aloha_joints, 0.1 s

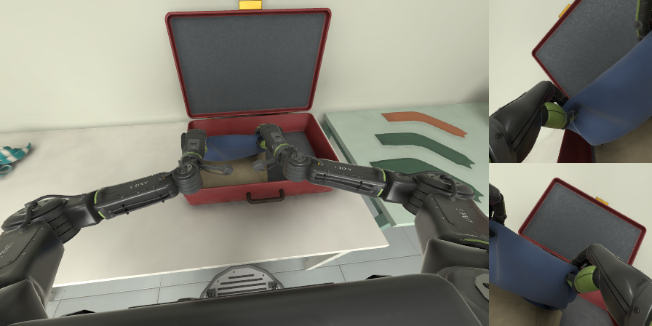R joints 53 46 -79 113 -18 -50 95, 562 -102 163, 61 27 -75, 76 8 65, 0, tips 16 45 121, 18 62 126, 4 58 125, -12 54 120, -28 55 109. L joints 53 36 -80 113 -19 -75 82, 562 100 162, 66 5 -75, -75 7 -65, 0, tips 20 -43 123, 16 -60 126, 3 -56 125, -12 -51 121, -27 -53 109. Torso joints 413. Base. Head -6 52. Camera 98 -8 615, 62 -6 -79, -10 -100 0
[0.933, 0.628, -1.397, 1.970, -0.337, -1.306, 1.429, 0.00, 0.020, -0.043, 0.123, 0.016, -0.060, 0.126, 0.003, -0.056, 0.125, -0.012, -0.051, 0.121, -0.027, -0.053, 0.109, 0.927, 0.804, -1.374, 1.974, -0.315, -0.880, 1.667, 0.00, 0.016, 0.045, 0.121, 0.018, 0.062, 0.126, 0.004, 0.058, 0.125, -0.012, 0.054, 0.120, -0.028, 0.055, 0.109, 0.413, 0.000, 0.000, 0.000, -0.097, 0.901]

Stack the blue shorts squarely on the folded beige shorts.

[0.925, 0.629, -1.397, 1.985, -0.330, -1.324, 1.422, 0.00, 0.020, -0.073, 0.106, 0.020, -0.037, 0.116, 0.005, -0.047, 0.121, -0.012, -0.051, 0.121, -0.027, -0.053, 0.109, 0.920, 0.809, -1.375, 1.988, -0.305, -0.887, 1.664, 0.00, 0.019, 0.070, 0.107, 0.020, 0.039, 0.117, 0.005, 0.049, 0.120, -0.012, 0.054, 0.120, -0.028, 0.055, 0.109, 0.413, 0.000, 0.000, 0.000, -0.094, 0.901]
